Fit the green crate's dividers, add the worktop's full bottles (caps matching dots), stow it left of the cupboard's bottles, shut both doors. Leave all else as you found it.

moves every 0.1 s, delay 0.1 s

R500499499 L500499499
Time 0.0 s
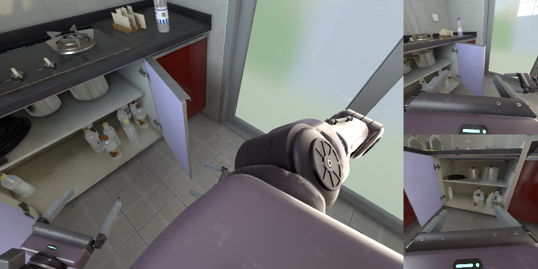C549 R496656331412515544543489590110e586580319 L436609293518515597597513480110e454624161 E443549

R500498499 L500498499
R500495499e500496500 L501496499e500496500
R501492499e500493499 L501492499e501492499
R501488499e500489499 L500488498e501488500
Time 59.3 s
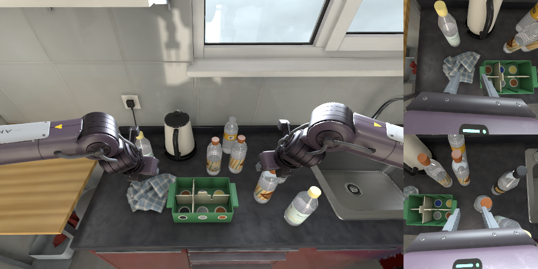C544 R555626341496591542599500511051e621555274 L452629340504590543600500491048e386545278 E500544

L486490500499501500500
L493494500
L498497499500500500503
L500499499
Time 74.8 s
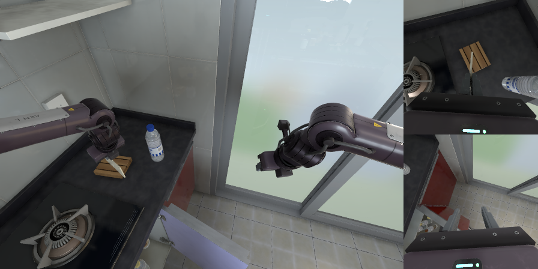C544 R555626340496591542599500511051e621555274 L410639363464587535569500573003e392550286 E500544

L525477486499518500500
L524477486500518500500
L524477485500518500500
L525478485500517500500
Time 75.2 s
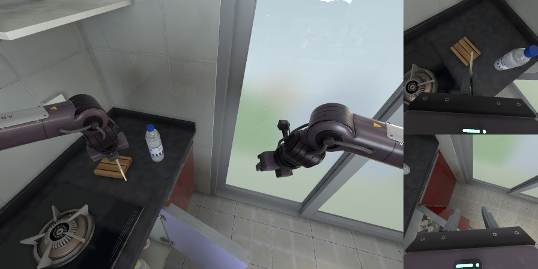C544 R555626340496591542599500511051e621555274 L421629357475587543586500551003e386546279 E500544

L525478485500517500500
L524477484500518500500
L524477484500518499500
L525478484499518499500
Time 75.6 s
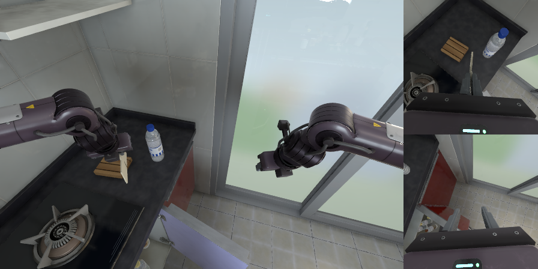C544 R555626341496591542599500511051e620555274 L432619350488587548597500525003e382544274 E500544

L525478484499518500500e497492493
L524479485500517500500e499490494
L521481487500515500500e498495495
L517484489500512500500e499497497
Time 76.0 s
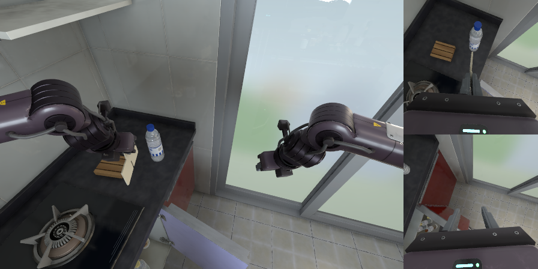C544 R555626341496591542599500511051e620555274 L443610344500587550600500499003e381540270 E500544

L512489492500508500500
L507493495500505500500
hold
hold
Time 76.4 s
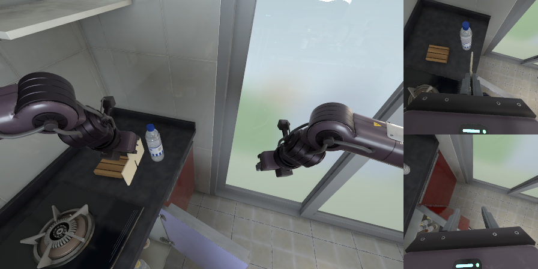C544 R555626341496591542599500511051e620555274 L446607342505587549600500490003e381539270 E500544

hold
hold
hold
L500500500
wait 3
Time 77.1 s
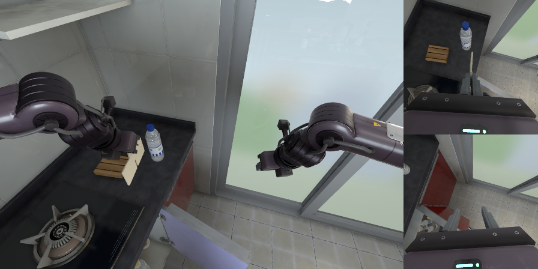C544 R555626341496591542599500511051e620555274 L446607342505587549600500491003e381540270 E500544

B500500502
B500500509
B500500521
B500500534
B500500546
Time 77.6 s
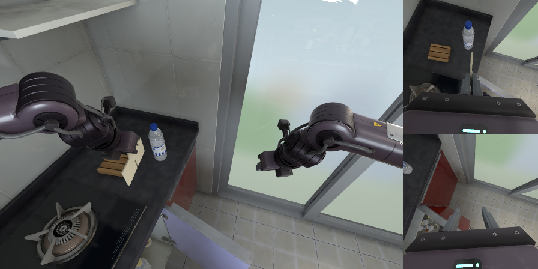C544 R554626341496591542599500511051e619555276 L446607342504587549600500491003e380539268 E500544

B500500556
B500500563
B500500569
B500500572
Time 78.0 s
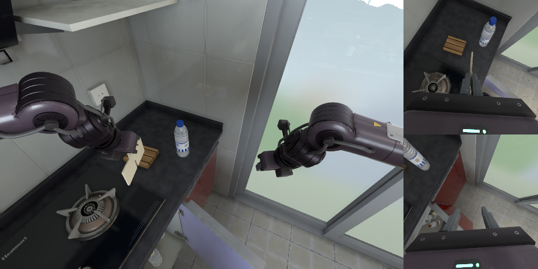C544 R555626341496591542599500511051e619555277 L446607342504587549600500491003e379540266 E500544

B500500572
B500500570
B500500566
B500500560
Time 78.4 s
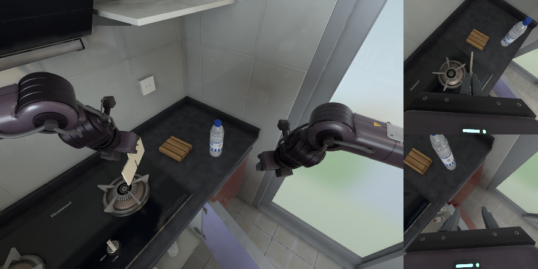C544 R555626341496591542599500511051e619555277 L446607342505587549600500491003e380540267 E500544

B500500551
B500500539
B500500527
B500500514
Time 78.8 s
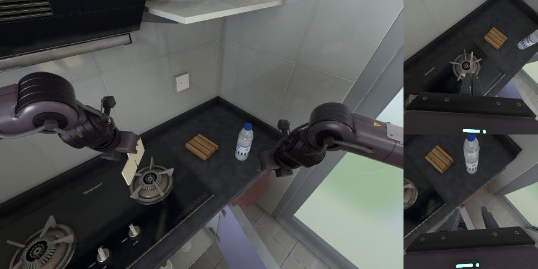C544 R555626341496591542599500511051e620555275 L446607342505587549600500491003e381540269 E500544

hold
hold
R502500513501501500500 B500500500
R502500529501502500503
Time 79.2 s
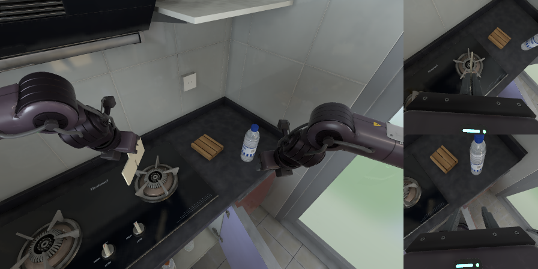C544 R555626341496591542599500510051e620555275 L446607342504587549600500491003e381540270 E500544

R501500539502502500500
R502500544502502500505
R503499545502502500500
R503499545503502500500
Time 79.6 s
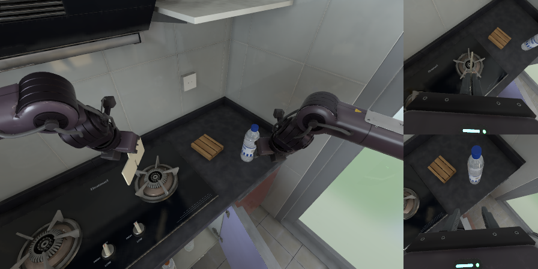C544 R556627360497590544600499507056e614556283 L446607342504587549600500491003e381539270 E500544

R504499545503503501500e480500520
R504499546503503501504e478498521
R503499547503503500500
R502499545503503500500
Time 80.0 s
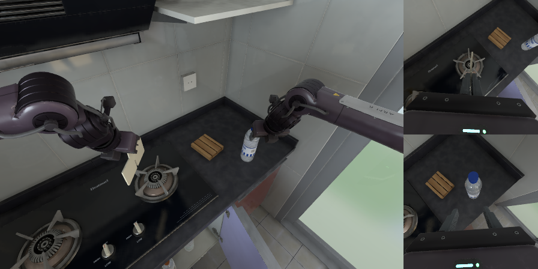C544 R557627381498588547600500503060e604556292 L446607342504587549600500491003e381540270 E500544

R503499539
R503499532502501500500
R502498522502501500500
R501498512502501500503
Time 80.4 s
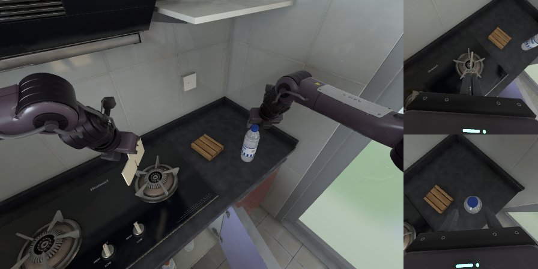C544 R558627397500587549600500500060e594557298 L446607342505587549600500491003e381540269 E500544

R501498505
hold
hold
R500500499
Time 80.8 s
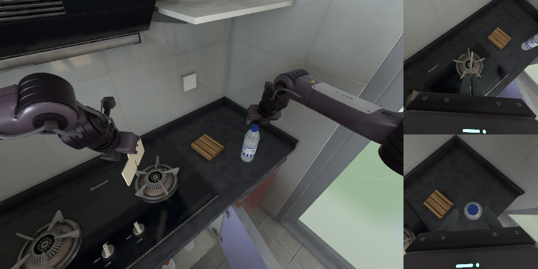C544 R558627400500586551600500500063e593557299 L446607342505587549600500491003e381540269 E500544

hold
hold
hold
R504510501500501500492
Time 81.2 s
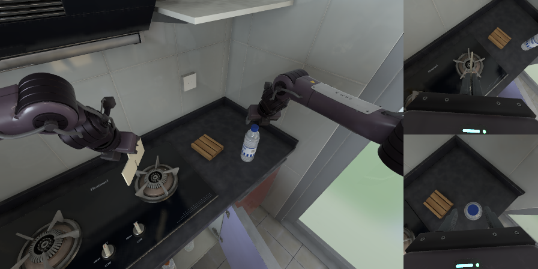C544 R558627400500586551600500500063e593557299 L446607342505587549600500491003e381540269 E500544

R506521504500501500486
R504523503
R502519501
R501511498500500500500
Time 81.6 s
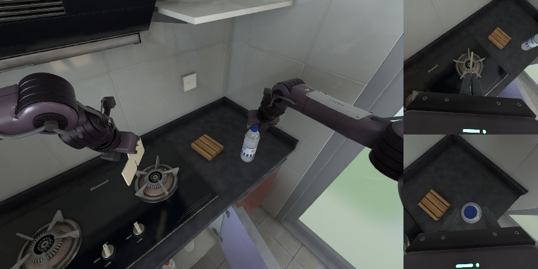C544 R560637402501586550600500499049e591561300 L446607342505587549600500491003e381540269 E500544

hold
R500498498
R500499499500500500460
R500499499500500500460
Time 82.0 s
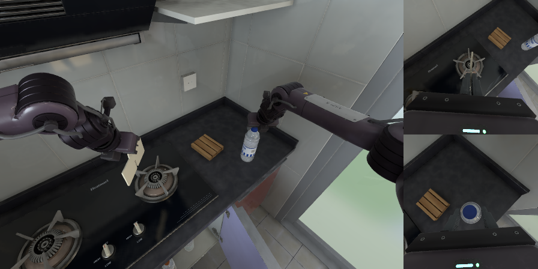C544 R560638402501586550600500499034e591562300 L446607342505587549600500491003e381540269 E500544

R500500498500500500466
hold
hold
hold
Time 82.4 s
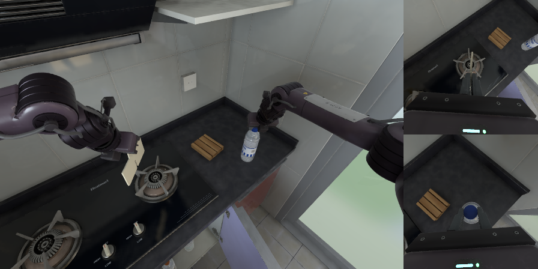C544 R560638402501586550600500499031e591562300 L446607342505587549600500491003e381540269 E500544

hold
hold
hold
R501488497
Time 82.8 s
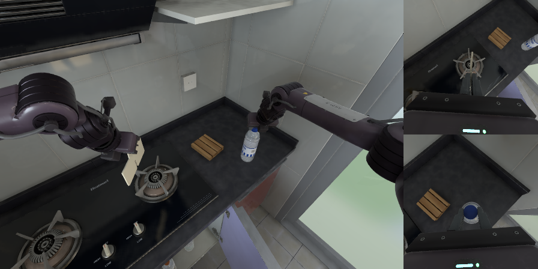C544 R560638402501586550600500499031e591562300 L446607342505587549600500491003e381540269 E500544

R500475493
R498463482501499501500
R497460468501498500500
R497460462500498500500
